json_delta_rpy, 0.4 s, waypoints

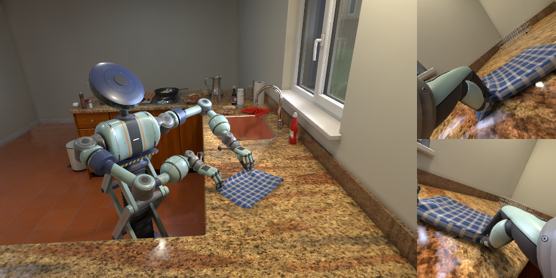R 487 238 24, 42 27 -87, 91 -7 42, 0, tips 17 38 124, 21 52 126, 4 53 124, -13 48 122. L 504 456 28, 44 -4 -90, -90 8 -44, 0, tips 18 -36 125, 22 -51 126, 6 -49 125, -13 -47 122. Camera 1242 -621 771, -64 66 -39, 73 68 -3

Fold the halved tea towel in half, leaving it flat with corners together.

{"right": {"position": {"x": -4.5, "y": 0.7, "z": -0.5}, "rotation": {"roll": 0.8, "pitch": 5.1, "yaw": 0.0}, "grip": 0.33, "thumb": {"thumb_x": -1.9, "thumb_y": -16.9, "thumb_z": -0.2}, "index": {"index_x": -0.5, "index_y": 19.3, "index_z": -1.2}, "middle": {"middle_x": 0.3, "middle_y": 18.7, "middle_z": 1.2}, "ring": {"ring_x": 0.0, "ring_y": 22.7, "ring_z": 0.4}}, "left": {"position": {"x": -2.9, "y": 1.0, "z": 1.2}, "rotation": {"roll": 0.4, "pitch": 6.2, "yaw": -0.1}, "grip": 0.31, "thumb": {"thumb_x": -2.8, "thumb_y": 14.9, "thumb_z": -0.5}, "index": {"index_x": -1.2, "index_y": -20.5, "index_z": -1.2}, "middle": {"middle_x": -2.0, "middle_y": -19.2, "middle_z": -0.1}, "ring": {"ring_x": -0.1, "ring_y": -24.4, "ring_z": 0.4}}}
